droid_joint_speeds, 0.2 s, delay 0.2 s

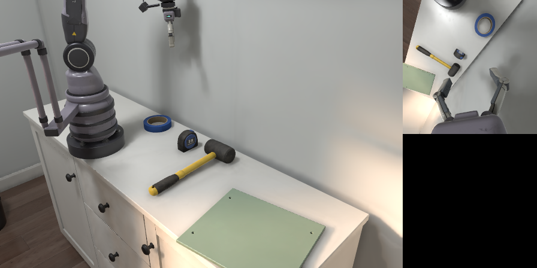R joints -13 3 123 -3 52 9, 296 59 359, 4 -3 -100, -10 99 -4, 78. Camera 441 -1123 644, -4 88 -47, 100 3 -3

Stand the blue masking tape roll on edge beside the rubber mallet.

[-0.25, 0.43, 0.42, -0.79, -1.15, -0.36, 0.47]
